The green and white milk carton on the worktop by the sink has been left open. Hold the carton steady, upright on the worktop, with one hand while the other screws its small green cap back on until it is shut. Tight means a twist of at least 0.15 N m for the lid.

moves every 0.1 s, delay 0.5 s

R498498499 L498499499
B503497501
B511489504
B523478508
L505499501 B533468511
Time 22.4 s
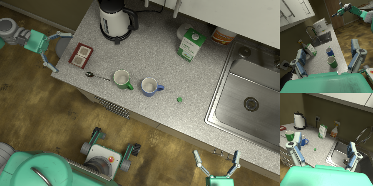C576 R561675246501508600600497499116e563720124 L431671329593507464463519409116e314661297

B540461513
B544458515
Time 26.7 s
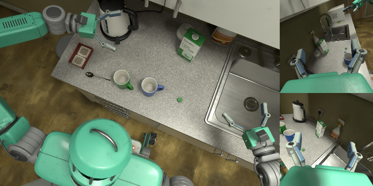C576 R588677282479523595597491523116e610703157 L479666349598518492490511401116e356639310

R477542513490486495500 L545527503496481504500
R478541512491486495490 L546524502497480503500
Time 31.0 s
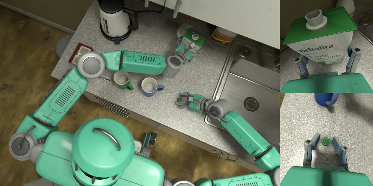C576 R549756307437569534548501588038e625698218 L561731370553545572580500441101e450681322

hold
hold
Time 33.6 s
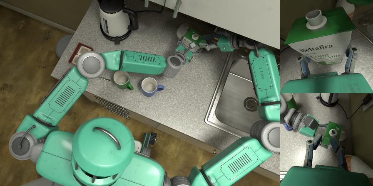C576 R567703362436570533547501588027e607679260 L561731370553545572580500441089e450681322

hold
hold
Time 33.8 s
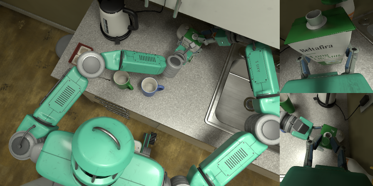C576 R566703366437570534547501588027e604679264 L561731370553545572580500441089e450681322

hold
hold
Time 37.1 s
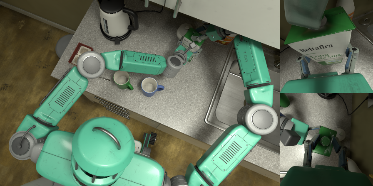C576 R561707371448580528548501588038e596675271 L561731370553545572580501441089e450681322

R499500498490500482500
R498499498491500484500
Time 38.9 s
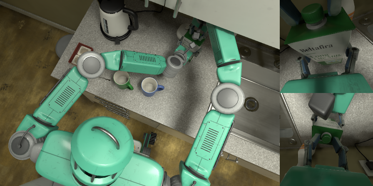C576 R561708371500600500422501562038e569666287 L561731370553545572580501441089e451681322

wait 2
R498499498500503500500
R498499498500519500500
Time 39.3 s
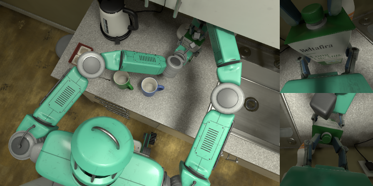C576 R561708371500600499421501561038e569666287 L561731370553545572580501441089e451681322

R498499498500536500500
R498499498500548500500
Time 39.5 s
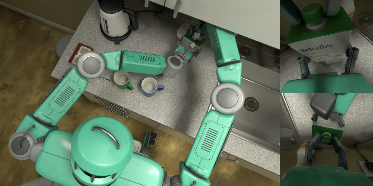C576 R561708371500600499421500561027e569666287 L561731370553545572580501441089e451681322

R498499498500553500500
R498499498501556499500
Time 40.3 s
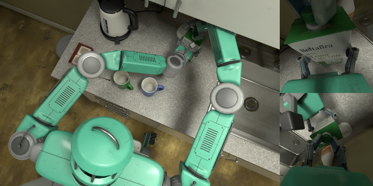C576 R561708371500600499481501598027e569666287 L561731370553545572580501441089e451681322

R499499499500556499500e491498503
R499499498500555499500
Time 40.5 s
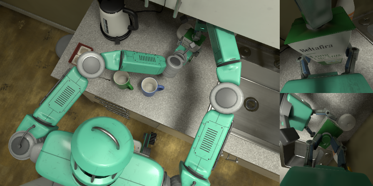C576 R561708371500600499530501595027e569665287 L561731370553545572580500441089e451681322

R499499498500556499500
R499499498500556499500
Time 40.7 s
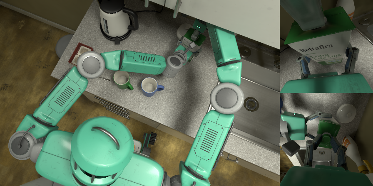C576 R561708371500600500557500582027e569665286 L561731370553545572580500441089e451681322

R499499498500556499500
R499499498500556499500
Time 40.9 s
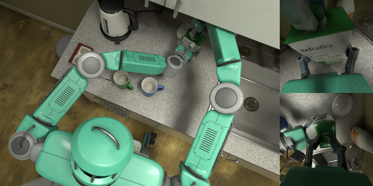C576 R561709371500600499584500554027e568664286 L561731370553545572580500441089e451681322

R499499498500556499500
R499499498500556499500
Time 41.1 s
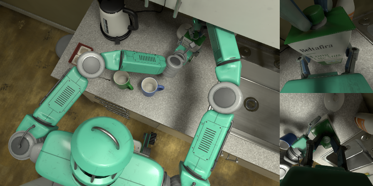C576 R561709371500600499600500508027e567663286 L561731370553545572580500441089e451681322

R499498498500556499500
R498498498500555499500
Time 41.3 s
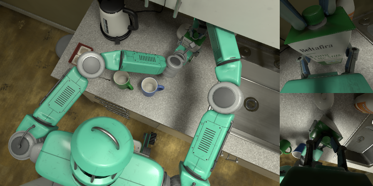C576 R561709371500600499595500469027e567662286 L561731370553545572580500441089e451681322

R498498498499555499500
R498498498499556499500
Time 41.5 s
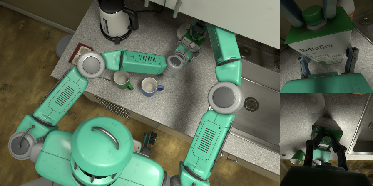C576 R561709371500600499582500442027e567661286 L561731370553545572580500441089e451681322

R498498498500555499500
R499498498500550500500
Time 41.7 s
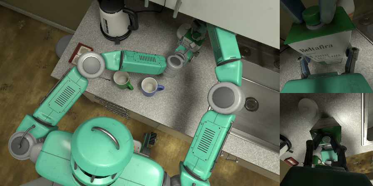C576 R561709371499600500544500410027e567661285 L561731370553546572580501440089e451681322

R499498498500544500500
R499498498500535500500
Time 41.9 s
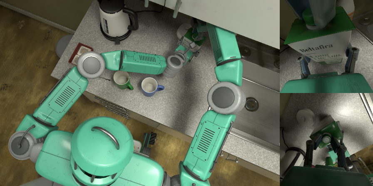C576 R561709371500600500516500401027e567660285 L561731370553546572580501440089e451681322

R498498498500525500500
R498498498500514500500
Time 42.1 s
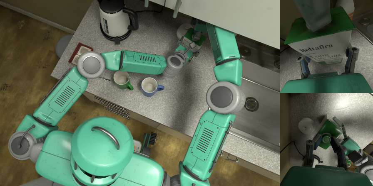C576 R561709371500600500468500405027e566659285 L561731370553545572580500440089e451681322

hold
hold
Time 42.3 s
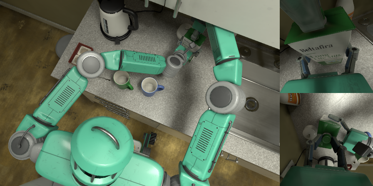C576 R561709371500600500437500423027e565659285 L561731370553545571580500440089e450681322

R498498497
hold
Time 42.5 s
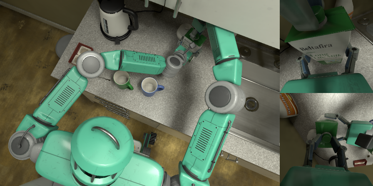C576 R561709371500600500419500441028e565658285 L561731370554545571580501439088e450681322

hold
R498498498500501500513
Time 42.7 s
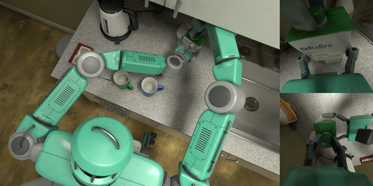C576 R561709371500600500414500449028e565658285 L561731370554545571580501440088e450681322

hold
hold
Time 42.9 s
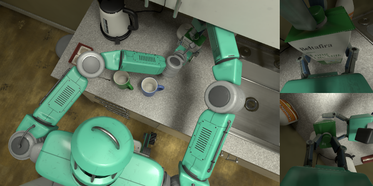C576 R561709371500600500413500451027e565658285 L561731370553545572580501440088e450681322

hold
hold
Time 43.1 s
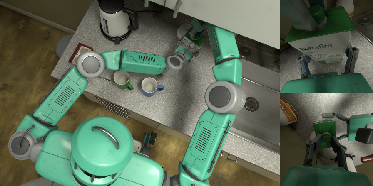C576 R561709371500600500413500451027e565658285 L561731370553545572580501440088e450681322

hold
hold
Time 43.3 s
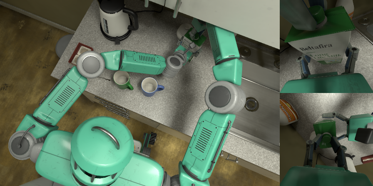C576 R561709371500600500413500451027e565658285 L561731370553545572580501440088e450681322

R499499497
R498499496
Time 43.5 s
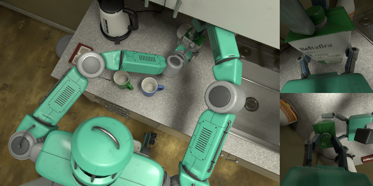C576 R561709371500600500413500451040e565658285 L561731370553545572580501441088e451681322

hold
hold
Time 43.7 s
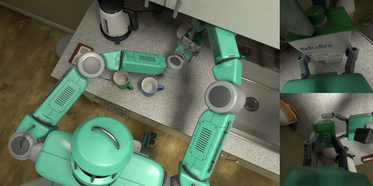C576 R561709371500600500413500451040e565658285 L561731370553545572581501441088e451681322

hold
L498498499500500500527
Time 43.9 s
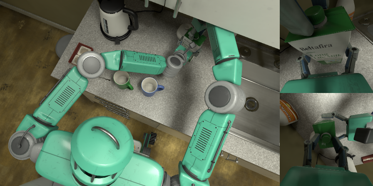C576 R561709371500600500413500452040e565658285 L561731370553545572580501441088e451681322

hold
hold
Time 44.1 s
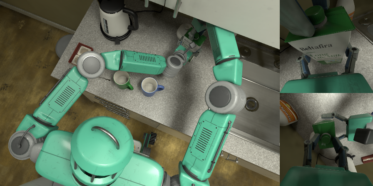C576 R561709371500600500413500452040e565658285 L561731370553545572580501441088e451681322

hold
hold
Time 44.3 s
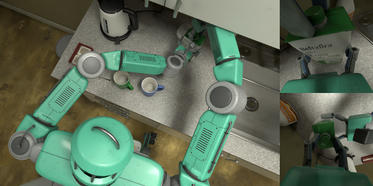C576 R561709370500600500413500452040e565658285 L561731370553545572580501441088e451681322

hold
hold
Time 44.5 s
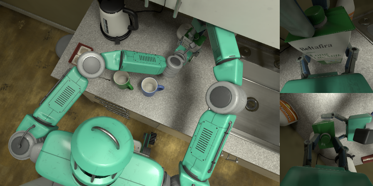C576 R561709370500600500413500452040e565658285 L561731370553545572580501441088e451681322

hold
hold
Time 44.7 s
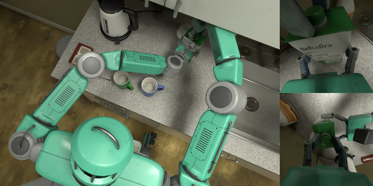C576 R561709370500600500413500452040e565658285 L561731370553545572580501441088e451681322

hold
R500498497502498501504 L497497497
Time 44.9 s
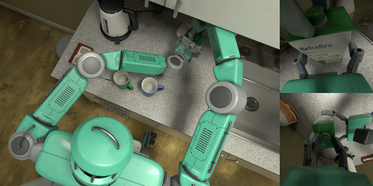C576 R561709370500600500413500452040e565658285 L561731370553545572580501441115e451681322

R502498494506495503500 L494496493
R505497489510493505500 L490494488
R507496483514491506500 L487492483
R509495478516489506500 L485489480
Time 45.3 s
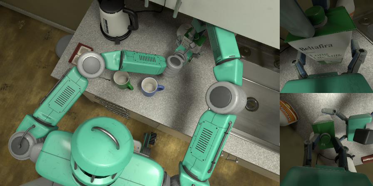C576 R561709370500600500413500452040e565658285 L561731370553545572580501441115e451681322

R512495473516489506500e546490456 L483486479
R514494470516489506500e545496453 L483485479
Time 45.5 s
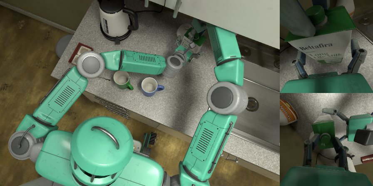C576 R561709370499600502413500450040e566657284 L560731370553545572580501441115e451681322

R515493467516489505500e545503450 L483483481
R515493467516490504500 L485483482
